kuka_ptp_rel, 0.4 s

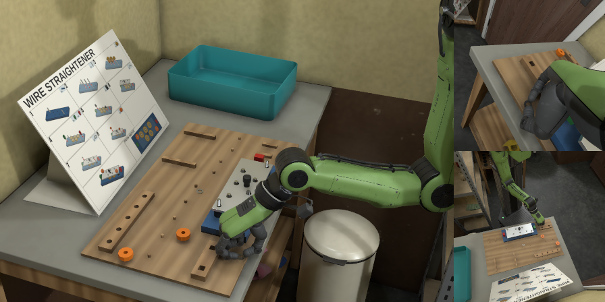R joints -3 -6 107 -68 -10, 464 -110 7, 0 0 -100, 99 14 0, 3, tips 18 33 106, 19 58 108, 6 44 67, -10 41 59. Torso joints 757. Base. Camera 569 703 808, -8 -83 -55, -100 8 2

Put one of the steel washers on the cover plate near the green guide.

PTP_REL {A1 1.70, A2 2.96, A3 3.92, A4 -5.33, A5 4.98}
GRIP(0.5)
SET_thumb({thumb_x -0.3, thumb_y -0.7, thumb_z 1.2})
SET_index({index_x -0.2, index_y 1.2, index_z -0.1})
SET_middle({middle_x 0.0, middle_y 1.1, middle_z -1.3})
SET_ring({ring_x 0.0, ring_y 1.0, ring_z -1.0})
